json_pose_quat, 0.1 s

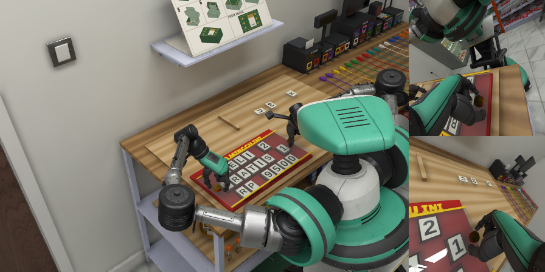R 452 -242 889, 0 1 -100, 61 -79 0, 23, tips 15 21 124, 15 74 125, 7 44 68, -10 41 60, -22 41 54. L 453 138 889, 0 0 -100, 85 53 0, 25, tips 15 -19 125, 15 -74 125, 6 -43 74, -10 -40 65, -21 -39 59. Base. Camera -317 776 1898, 62 -48 -62, -64 -77 -5
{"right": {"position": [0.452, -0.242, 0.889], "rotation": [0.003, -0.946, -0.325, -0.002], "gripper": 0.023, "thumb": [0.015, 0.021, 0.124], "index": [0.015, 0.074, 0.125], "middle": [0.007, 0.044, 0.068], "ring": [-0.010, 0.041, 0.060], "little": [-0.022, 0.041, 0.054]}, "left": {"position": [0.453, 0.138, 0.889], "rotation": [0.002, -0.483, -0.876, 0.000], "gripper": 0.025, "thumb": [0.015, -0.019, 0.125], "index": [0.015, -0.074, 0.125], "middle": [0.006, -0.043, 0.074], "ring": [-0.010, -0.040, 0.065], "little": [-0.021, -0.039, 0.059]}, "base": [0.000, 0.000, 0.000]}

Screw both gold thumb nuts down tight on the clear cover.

{"right": {"position": [0.452, -0.242, 0.891], "rotation": [0.003, -0.935, -0.353, -0.002], "gripper": 0.025, "index": [0.015, 0.075, 0.125], "middle": [0.007, 0.044, 0.073], "ring": [-0.010, 0.041, 0.065], "little": [-0.021, 0.039, 0.058]}, "left": {"position": [0.454, 0.139, 0.890], "rotation": [0.006, -0.459, -0.888, -0.003], "gripper": 0.000, "thumb": [0.016, -0.040, 0.120], "index": [0.017, -0.057, 0.121], "middle": [0.006, -0.044, 0.071], "ring": [-0.010, -0.040, 0.063], "little": [-0.021, -0.039, 0.057]}}
